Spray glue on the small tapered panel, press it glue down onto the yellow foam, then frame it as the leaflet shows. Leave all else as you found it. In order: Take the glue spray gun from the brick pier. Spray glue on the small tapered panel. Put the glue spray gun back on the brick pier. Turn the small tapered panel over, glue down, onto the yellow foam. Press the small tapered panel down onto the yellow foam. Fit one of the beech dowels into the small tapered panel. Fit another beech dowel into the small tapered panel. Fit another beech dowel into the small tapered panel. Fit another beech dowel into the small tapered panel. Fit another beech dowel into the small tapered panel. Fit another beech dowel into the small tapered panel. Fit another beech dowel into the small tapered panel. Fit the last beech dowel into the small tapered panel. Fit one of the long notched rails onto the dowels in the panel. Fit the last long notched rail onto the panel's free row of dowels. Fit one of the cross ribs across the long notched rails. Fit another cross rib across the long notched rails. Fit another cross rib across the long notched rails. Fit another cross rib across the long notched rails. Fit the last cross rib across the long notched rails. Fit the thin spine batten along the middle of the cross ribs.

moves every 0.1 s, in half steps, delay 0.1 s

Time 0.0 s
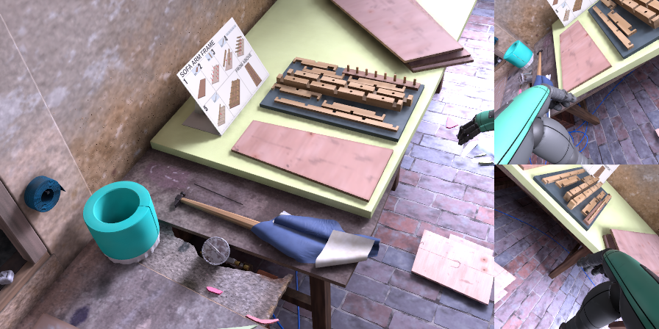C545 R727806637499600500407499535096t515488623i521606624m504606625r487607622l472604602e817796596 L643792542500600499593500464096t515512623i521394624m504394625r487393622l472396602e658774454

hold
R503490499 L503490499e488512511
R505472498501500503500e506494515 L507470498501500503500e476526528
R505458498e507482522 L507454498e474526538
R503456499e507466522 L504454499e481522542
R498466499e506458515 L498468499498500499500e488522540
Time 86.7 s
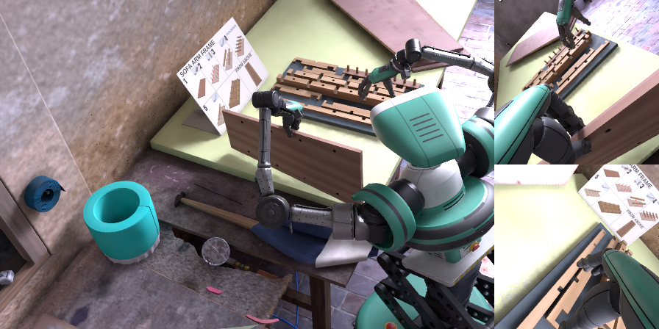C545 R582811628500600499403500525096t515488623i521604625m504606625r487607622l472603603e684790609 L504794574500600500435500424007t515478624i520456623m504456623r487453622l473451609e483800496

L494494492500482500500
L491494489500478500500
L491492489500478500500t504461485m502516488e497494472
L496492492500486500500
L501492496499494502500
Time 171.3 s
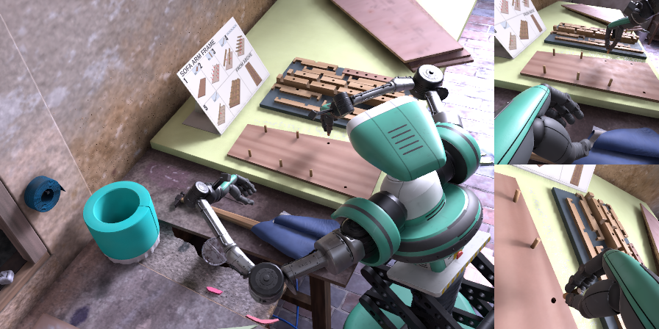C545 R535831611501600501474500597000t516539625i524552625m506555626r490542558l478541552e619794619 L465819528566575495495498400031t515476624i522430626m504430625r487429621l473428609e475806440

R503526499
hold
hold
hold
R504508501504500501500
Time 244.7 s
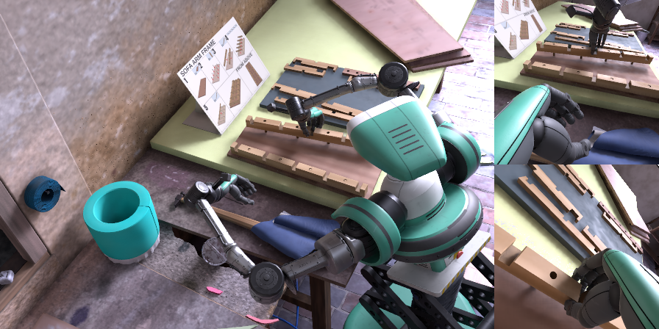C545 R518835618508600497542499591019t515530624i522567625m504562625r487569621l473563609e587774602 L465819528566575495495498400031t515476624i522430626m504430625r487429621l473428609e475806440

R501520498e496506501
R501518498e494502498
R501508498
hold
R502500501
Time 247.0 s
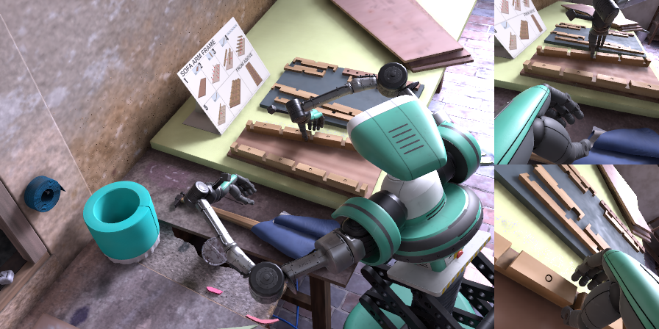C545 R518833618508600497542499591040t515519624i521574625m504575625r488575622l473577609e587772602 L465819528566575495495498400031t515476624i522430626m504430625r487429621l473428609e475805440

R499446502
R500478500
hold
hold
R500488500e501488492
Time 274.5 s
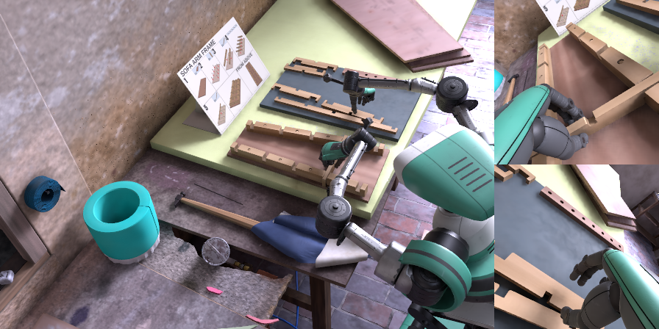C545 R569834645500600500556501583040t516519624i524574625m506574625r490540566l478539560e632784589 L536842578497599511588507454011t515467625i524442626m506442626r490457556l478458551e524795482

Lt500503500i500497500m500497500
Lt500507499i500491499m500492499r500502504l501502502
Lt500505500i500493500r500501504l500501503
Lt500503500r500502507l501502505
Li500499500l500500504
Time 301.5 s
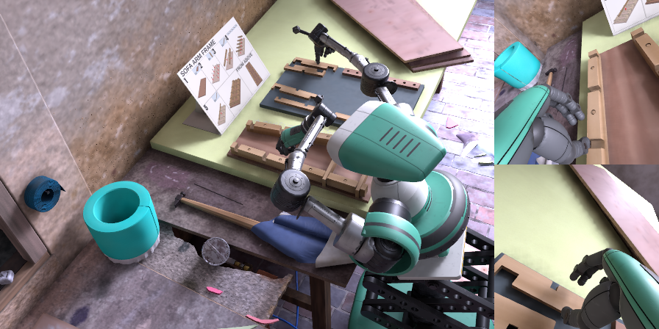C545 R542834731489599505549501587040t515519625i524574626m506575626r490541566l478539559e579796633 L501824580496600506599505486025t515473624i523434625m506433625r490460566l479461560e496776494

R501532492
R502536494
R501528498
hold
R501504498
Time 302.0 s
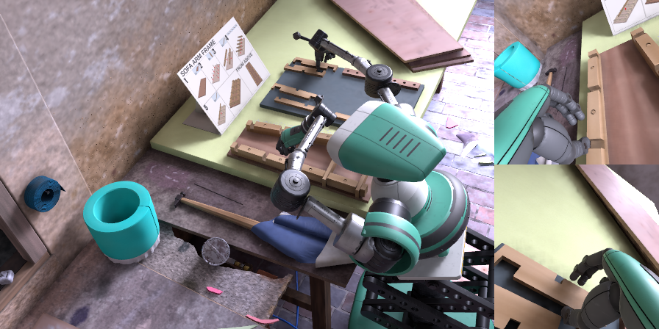C545 R542841730489599505549501587040t515519625i524574626m506575626r490541566l478539559e583799634 L501824581496600506599505486025t515473624i523434625m506433625r490460566l479461560e496776494

hold
hold
Rt500503500i500497500m500496500
Rt500505500i500494500m500494500
Rt500505500m500497500
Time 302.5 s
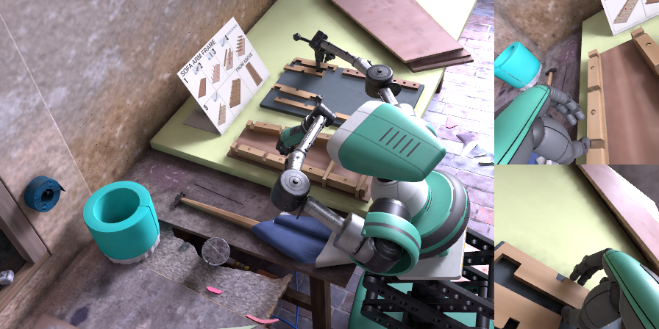C545 R542842730489599505549501587036t515522625i524572626m506574626r490541566l478539559e583799634 L501824581496600506599505486025t515473624i523434625m506433625r490460566l479461560e496776494

Rt500505500i500494500m500499499
Rt500504499i500497499m500496498
Rt501510498i499495499m500493498r500500497l501500498
Rt501515496i499492498m500491498
Rt502516496r500500497l501501497
R500496500t502517496i499490498m499492498r500500497
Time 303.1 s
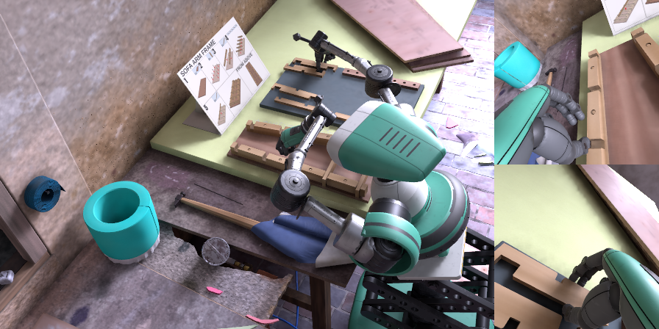C545 R542842729489599505549501587031t515524624i524570626m507570625r490541564l479539557e583799634 L501824581496600506599505486025t515473624i523434625m506433625r490460566l479461560e496776494

R500486500r500500497l501500498
R500474500r500500497l500500498
R500458500r500500497l500500498
R500444500
R500438500r500501497l500501498
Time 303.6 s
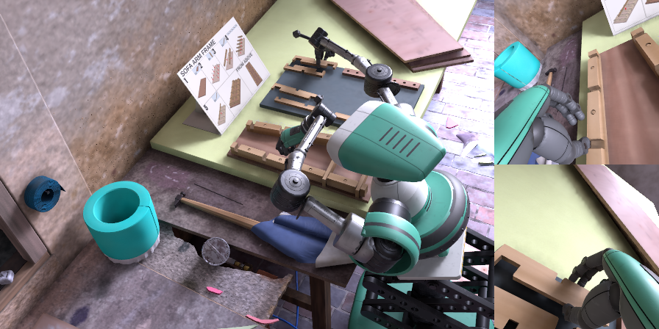C545 R542835730489599505549501587031t515524624i524570626m506570625r490540560l479540554e581796634 L501824581496600506599505486025t515473624i523434625m506433625r490460566l479461560e496776494

R500442500
R500462500
Rr500501498l500501498
hold
hold
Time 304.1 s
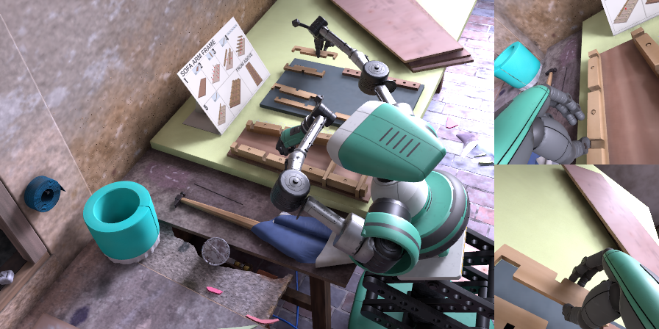C545 R542826730489599505549501587031t515524624i524570626m506570625r490542557l478542552e578793633 L501824581496600506599505486025t515473624i523434625m506433625r490460566l479461560e496776494

hold
R478494478508492496500 L491494495499502497500
R456492455515484494500 L482488490499504496500
R445490439517480493500e564508509 L477484486499506496500
R434490429520478492500e547502504 L474482483498508495500
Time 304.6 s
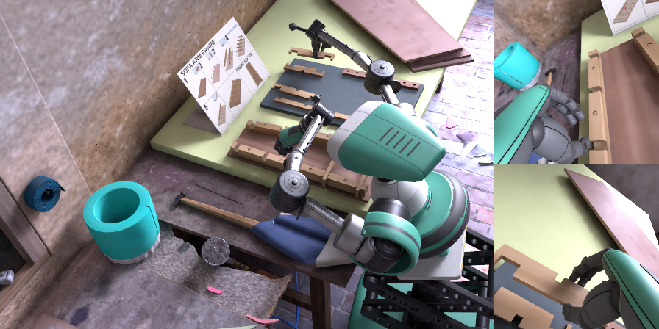C545 R536825724491599511543494590031t515524624i524570626m506570625r490542556l478542551e588795634 L498823579498600506599502485025t515473624i523434625m506433625r490460566l479461560e495776491

R424488419522474491500 L469480481496508492500
R421490411522470491500 L467480480496510492500
R423490410522470493500 L466478482498510493500
R424490408522472493500 L466478482498508493500
R428490408522472493500 L467478480498508493500
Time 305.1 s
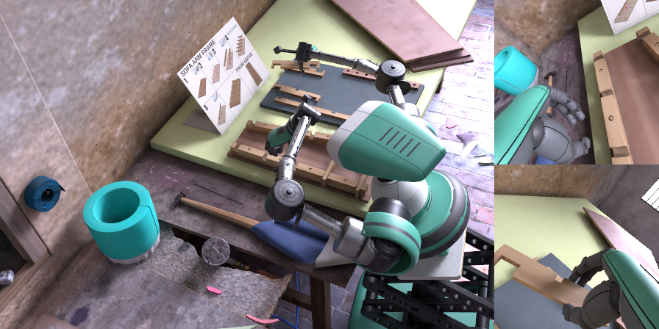C545 R517822704494595530519472594031t515524624i524570626m506570625r490542556l478542551e593796635 L490818575505600503597496477025t515473624i523434625m506433625r490460566l479461560e491776484

R429490406521472495500 L469478481496510492500
R433490405522472497500e489492501 L469478481496510492500
R435490401522472499500 L466478482498508493500
R439490401519472500500 L466478482499508491500
R443492400519474500500 L467478480496510492500
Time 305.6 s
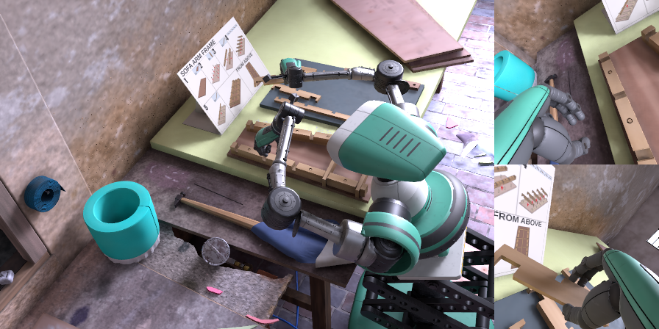C545 R498820680489588547495453588031t515524624i524569626m506570625r490542556l478542551e590795634 L482812570512599499594489469025t515473624i523434625m506433625r490460566l479461560e489777478

R446492399521474501500 L469478481496510492500
R447492395520474503500e472488497 L469478481498508493500
R452492395518474502500 L469478481498508493500
R456490394518474504500 L469478481498508493500
R458494395518474504500 L466480482496508492500
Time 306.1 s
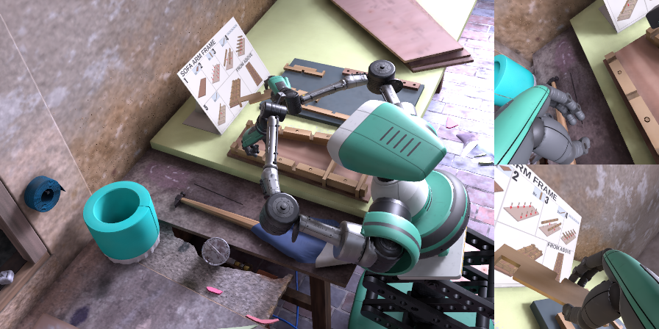C545 R484817653476578558476437574031t515524624i524569626m506570625r490542556l478542551e582794633 L473807565519598496590481462025t515473624i523434625m506433625r490460566l479461560e488777474

R461492393517474506500e464490494 L466478482496510492500
R465492393515472505500e460488488 L468478483498510493500e502494494
R470492390514474507500e458492488 L469480481498508493500
R475486390516474510500e457490485 L469472481498508493500
R480494387516474510500e453494484 L470480481496510492500
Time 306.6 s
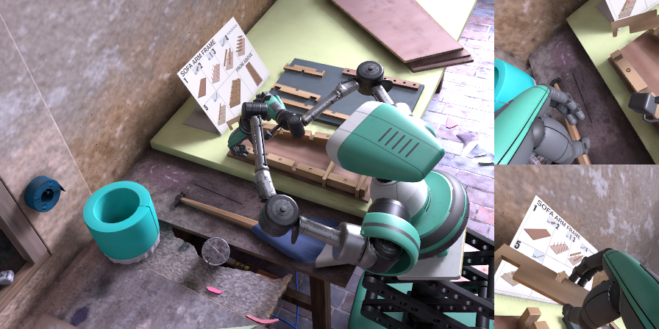C545 R473815625457567561464425556031t515524624i524569626m506570625r490542556l478542551e571792631 L465801560525596491586474455025t515473624i523434625m506433625r490460566l479461560e488776473

R479494389514474509500e451494481 L468480483498510493500
R483494390512474508500t501516496r500501500e452492479 L466482482498510493500
R487490390513472511500e453488476 L467482480498508493500
R492490387513472513500e450494472 L471490479496508492500
R497490387510472514500e451494470 L477496480496508494500
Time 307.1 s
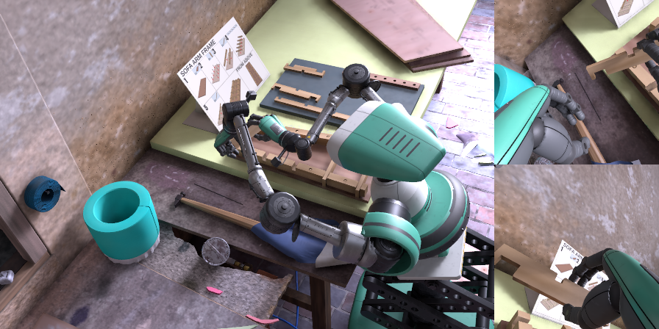C545 R468812596438554557460416536031t515524624i524569626m506570625r490543556l478542551e558789625 L456797555531594487579466449025t515473624i523434625m506433625r490460566l479461560e489775475

R500494388508472513500e452494469 L490512486497506497500
R504490389508474513500e449498463 L501520492
R507490388509474516500e448500461 L508524494
R506492396507474515500e453494458 L508520494
R504494434506482508500e472492471 L506512496
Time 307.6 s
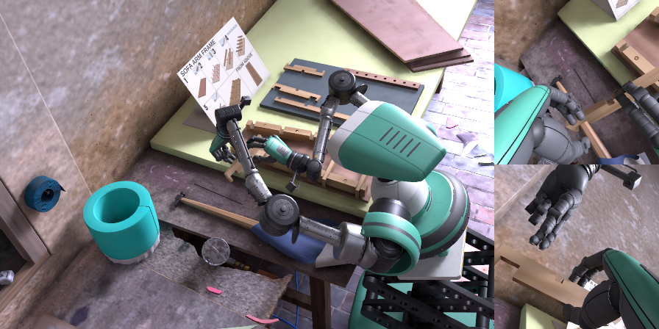C545 R467809567419540544465408520031t514523624i524569626m506570625r490543556l478542551e545788615 L455801552533593484577464447025t515473624i523434625m506433625r490460566l479461560e487778472

Re491500490
hold
hold
R500498500
hold
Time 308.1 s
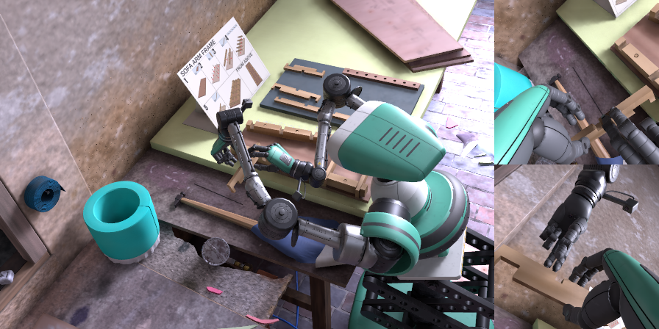C545 R467809561417538540466407516031t514523624i524569626m506570625r490543556l478542551e543788614 L455802551533593484577464447025t515473624i523434625m506433625r490460566l479461560e487778472

hold
L500498500
hold
hold
hold
L501518492501496496500
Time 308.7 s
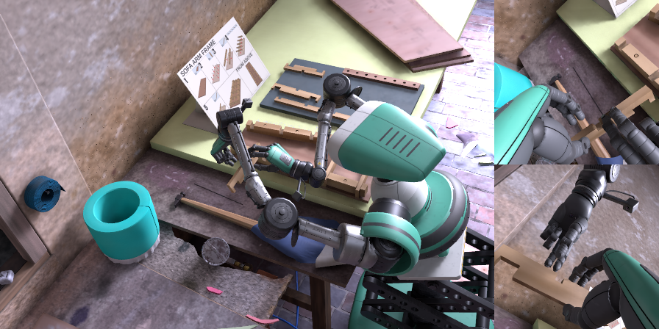C545 R467809561417538540466407516031t514523624i524569626m506570625r490543556l478542551e543788614 L455801551533593484577464447025t515473624i523434625m506433625r490460566l479461560e487778472

L501538485500492494500
L505546485499492496500
L511540491
R502498501499500502500 L511524498
hold
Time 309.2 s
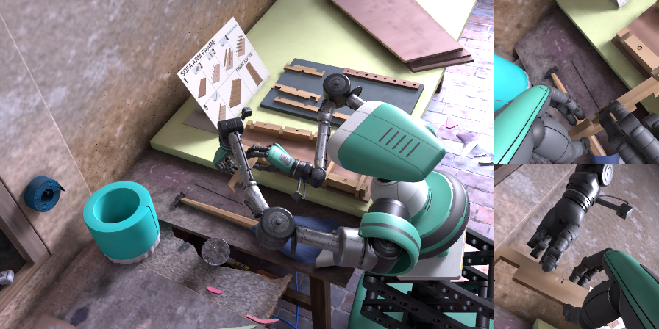C545 R467809561416538540466407516031t514523624i524569626m506570625r490543556l478542551e543788614 L457810549536592485578462451025t515473624i523434625m506433625r490460566l479461560e484784467

hold
hold
Lt500498500i500501500m500502500
Lt500496500i500504500m500504500
Lt500496500m500504500
Lt500496500i500504500m500504500
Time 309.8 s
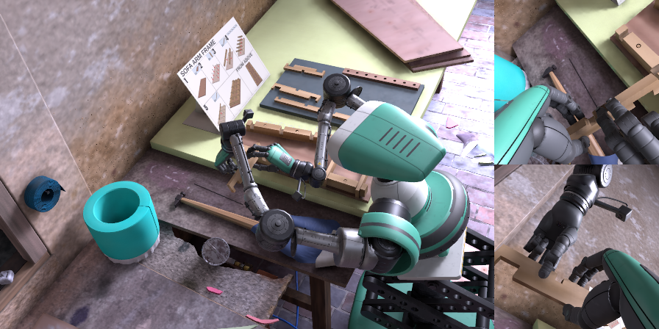C545 R467809561416537540466407516031t514523624i524569626m506570625r490543556l478542551e543788614 L457811549536592485578462451019t515470624i523437625m506436625r490460566l479461560e484784467

Lt500496500i500504500m500504500
Li500504500m500504500
Lt500496500i500504500m500504500
Lt500496500i500504500m500504500
Rt503516496i498490497m501492497 Lt500501500i500504500m500505500
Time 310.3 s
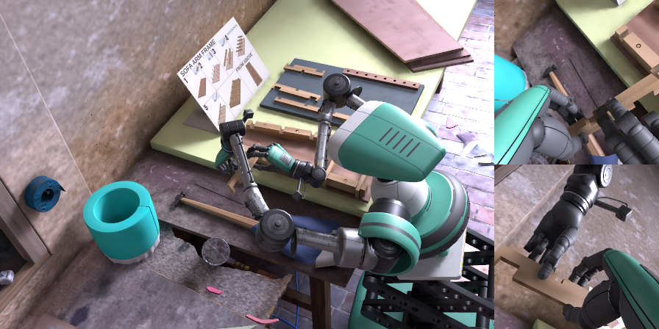C545 R467809561416537540466407516031t514523624i524569626m506570625r490543556l478542551e543788614 L457811549536592485578462451010t515466625i523441625m506441625r490460566l479461560e484784467

Lt500498499i500501499m500501499
Lt501491497i500503498m500502498r500499499l500500499
Lt501483495i499504498m500503498r500500497l501500497
Ri499492498m499494498 Lt501483494i499506498m500506497
Lt501485495r500500497l501499497
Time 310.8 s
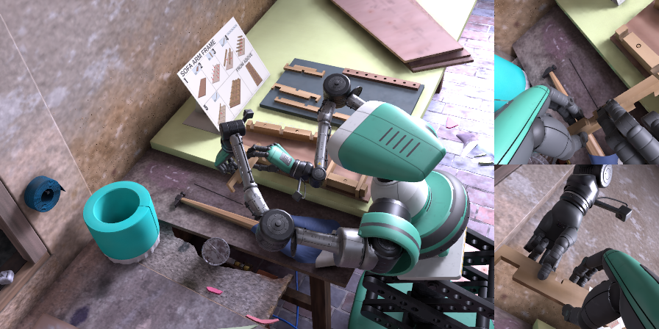C545 R467809561416537540466407516031t515523624i523569625m507569625r490543556l478542551e543788614 L457811549536592485578462450008t515464624i524442625m506442625r490460563l479461557e484784467

Li499507498m499507497r500500497l501499497
Lr500500497
Lr500500497l500500498
Rt501513498i499494499m500495499 Lt502486495r500500497l500500498
Rt500504500i500498500m500498500
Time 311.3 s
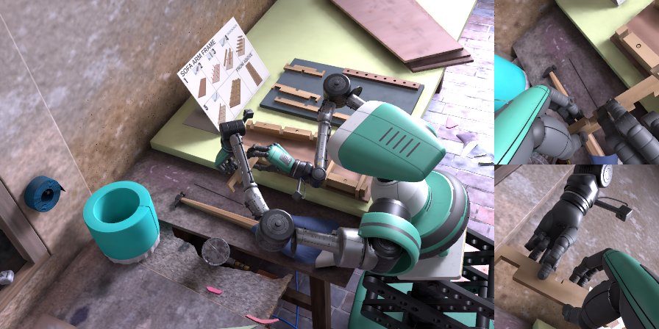C545 R467809561416537540466407516031t515523624i523569625m506569625r490543556l478542551e543788614 L457811549536592485578462450007t515464624i524442625m506442625r491460559l479460554e484784467

Rt500499500i500501500m500501500 Li498507497r499499498l500499498
Rt500499500i500501500
Rt500498500i500502500m500502500
Rt500498500i500502500m500503500 Lm500507497r500499499l500499499
Rt500497500i500504500m500504500
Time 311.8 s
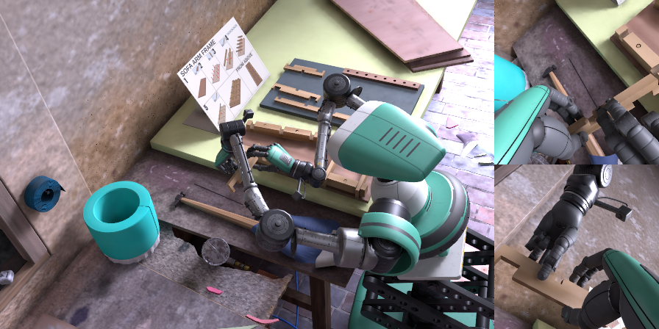C545 R467809561416537540467407516037t515520625i523571626m507572625r490543556l478542551e543788614 L457811549536592485578462450007t515464624i523442625m506442625r490459557l479459552e484784467

Rm500502500
Rm500501500 Lr500499499
Rm500501500r500498504l500499501
Ri500501500r500499504l501498505
Rr500498507l500498504
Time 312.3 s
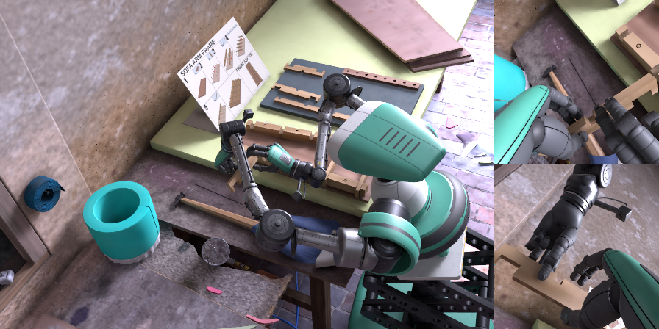C545 R467809561416537540467407516042t515518625i523575626m507575625r490541559l478541552e543788614 L457811549536592485578462451007t515464624i523442625m506442625r490458556l478459551e484784467

Rl501498506
Rr500499505l500499504
Rt500501500r500500502l501500504
R506498502i500499500r500500502l500500502
R528490518497506497500
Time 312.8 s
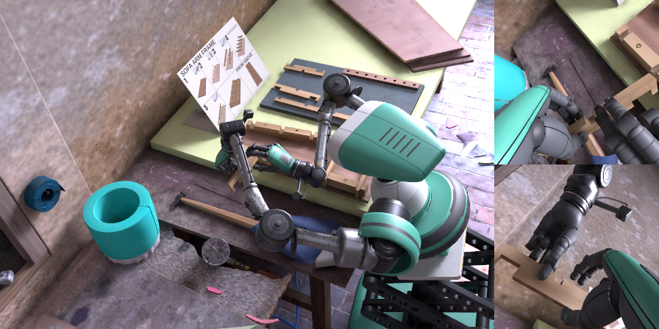C545 R467809561416537540466407516042t515518625i523575626m507575625r490540565l479539559e544788614 L457811549536592485578462451007t515464624i523442625m506442625r490458556l478459551e484784467

R548482540496514494500e533492528
R535488571492520491500e545496535
R509500598491526489500e551500537
R493510612489530488500e551508537
R493510614487530487500e550508532
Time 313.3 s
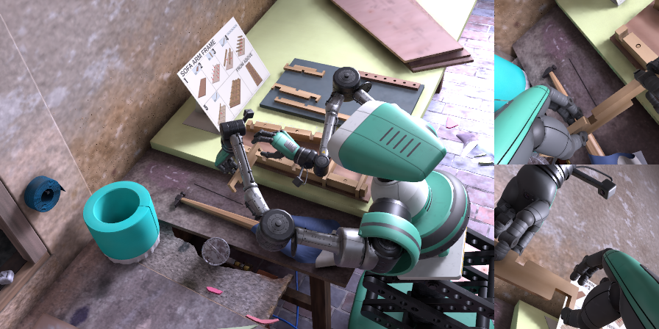C545 R474808581428547551463412529041t515519625i523574626m507575625r490540566l478539559e555788623 L457811549536592485578462451007t516464624i523442625m506442625r490458556l478459551e484783467

R496510611487530487500e547508529
R500508612487530489500e548508527 L502500505
R506508612485530488500e548510525 L517506536504500508500t500487495r500499500
R510508613484528490500e551512524 L533514569506498513500
R516508613484528490500e550514521 L544520587507496515500
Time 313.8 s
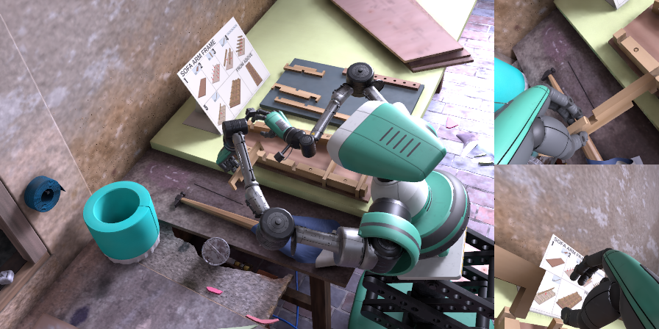C545 R475811611449561560465421550041t515519625i523574626m507575625r490540566l478539559e568791629 L460813556532594488580466450007t515464624i523442625m506442625r490457556l478458551e485784470

R518508614484528492500e545506516 L545520590509496518500
R521508611482528492500 L544520587509496518500
R524508610481528493500 L542518586509496518500
R530508610481528493500 L543520589509496516500e523498561
R534508609480528495500 L545520590509498516500e528496565
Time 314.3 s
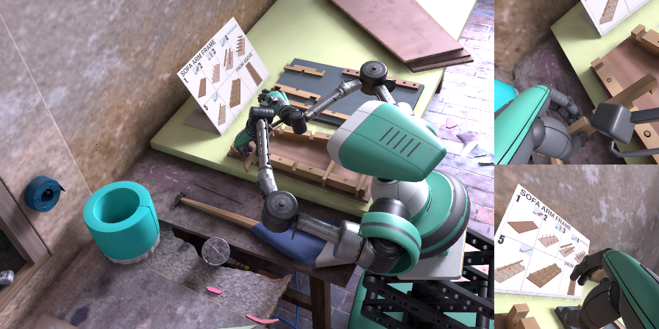C545 R482815640468574559475434571041t515519625i523574626m507575625r490540566l478539559e579794633 L471818580518598495585482451007t515464624i523442625m506442625r490457556l478458551e489783486

R537508608480528495500 L544520587509498518500e532500566
R539508607478526497500 L542520586509496518500e538504568
R543508608478526497500 L540528581509496516500e539506564
R548506607477528499500 L535534571507496515500
R551508604477528499500 L522540546505498510500
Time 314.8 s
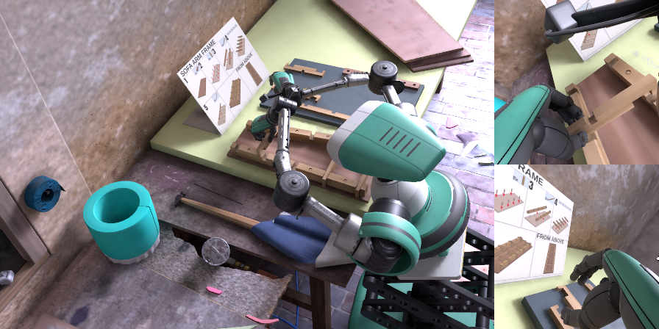C545 R494818668484586548493450587041t515519625i523574626m507575625r490540566l478539559e588795634 L481825602503600502588498453007t515464624i523442625m506442625r490457556l478458551e499784503

R551510602477528500500 L511542518
R554510601478528501500e515498501 L499528502
R558508601478528503500e513492500
R563508600475528504500 L500498500
R566512597475528504500
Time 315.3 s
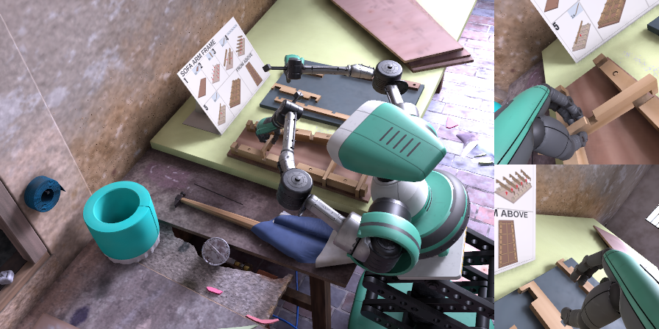C545 R509821694492595530517471594041t515519625i523574626m507575625r490540566l478539559e591795634 L482831604501600503588500453007t515464624i523442625m506442625r490457556l478458551e500787505

R567512595475528506500
R569512596477530507500
R569514594476530509500
R567524587476528509500
R550544564483520507500
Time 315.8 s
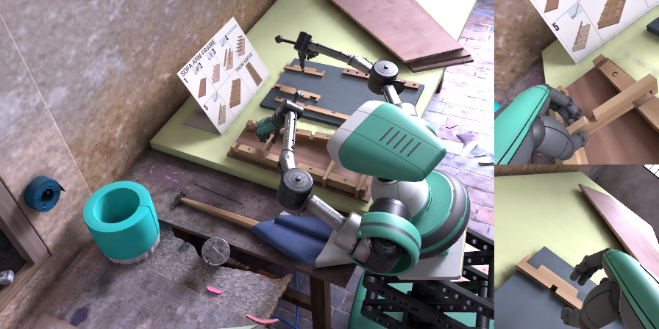C545 R527826717490599509542496591041t515519625i523574626m507575625r490540566l478539559e584795634 L482831604501600503588500453007t515464624i523442625m506442625r490457556l478458551e500787505

R529556538490512503500
R513540517
R505514504
R501500498
L501498498
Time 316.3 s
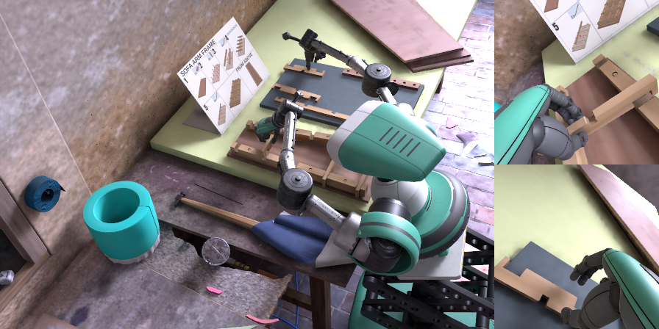C545 R531834722489599505547501588041t515519625i523574626m507575625r490540566l478539559e581797634 L482831604501600503588500453007t515464624i523442625m506442625r490457556l478458551e500787505

hold
hold
R498498499
R498498499 L500500500
hold
hold
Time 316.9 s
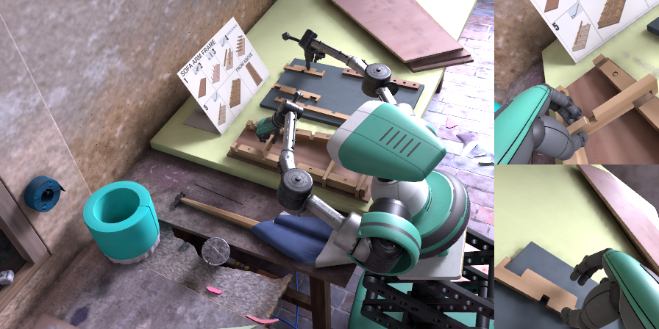C545 R531834722489599505547500588041t515519625i523574626m507575625r490540566l478539559e581797634 L482831604501600503588500453007t515464624i523442625m506442625r490457556l478458551e500787505

L500498500
hold
L500500500501500503500
L501506503502500505500
L501512503
L501516503
L500516500
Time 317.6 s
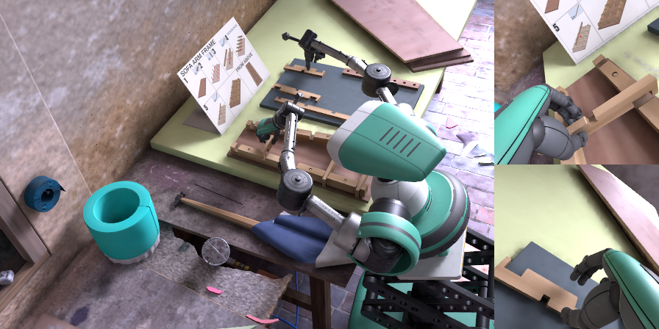C545 R531834722489599505547500588041t515519625i523574626m507575625r490540566l478539559e581797634 L482833605499600504588503453007t515464624i523442625m506442625r490457556l478458551e500788505

L500520500
L501516498
L501508498
hold
hold
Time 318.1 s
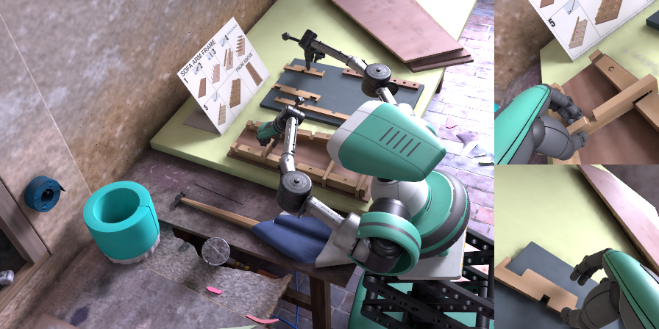C545 R531834722489599505547500588041t515519625i523574626m507575625r490540566l478539559e581797634 L482837605499600504588503453007t515464624i523442625m506442625r490457556l478458551e499790505

hold
L500502500
L500504500
L501504498
L501504496
hold
